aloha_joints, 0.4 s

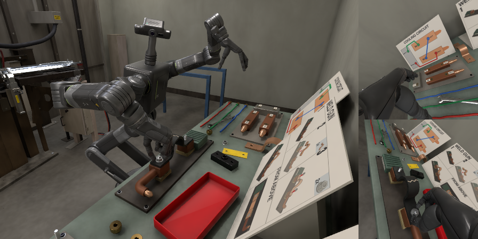R joints 74 111 -57 88 124 -73 -46, 335 -601 78, -1 0 -100, 91 42 -1, 12, tips 16 29 124, 15 65 125, 7 45 62, -10 43 56, -22 42 51. L joints 119 3 -60 79 66 -114 66, 502 -45 266, 0 0 -100, -100 0 0, 96, tips 15 12 123, 21 -106 124, 4 -106 125, -13 -107 122, -28 -104 102. Torso joints 182. Base. Camera 538 -1096 437, -25 88 -40, 96 28 1
[2.080, 0.051, -1.041, 1.382, 1.145, -1.988, 1.158, 1.00, 0.015, 0.012, 0.123, 0.021, -0.106, 0.124, 0.004, -0.106, 0.125, -0.013, -0.107, 0.122, -0.028, -0.104, 0.102, 1.283, 1.933, -0.991, 1.534, 2.172, -1.269, -0.804, 0.12, 0.016, 0.029, 0.124, 0.015, 0.065, 0.125, 0.007, 0.045, 0.062, -0.010, 0.043, 0.056, -0.022, 0.042, 0.051, 0.182, 0.000, 0.000, 0.000]

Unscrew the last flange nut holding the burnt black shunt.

[2.080, 0.050, -1.042, 1.380, 1.144, -1.988, 1.158, 1.00, 0.015, 0.012, 0.123, 0.021, -0.106, 0.124, 0.004, -0.106, 0.125, -0.013, -0.107, 0.122, -0.028, -0.104, 0.102, 1.034, 2.161, -0.921, 1.880, 1.774, -0.865, 0.260, 0.13, 0.016, 0.028, 0.124, 0.015, 0.066, 0.125, 0.007, 0.044, 0.065, -0.010, 0.042, 0.058, -0.022, 0.041, 0.052, 0.182, 0.000, 0.000, 0.000]
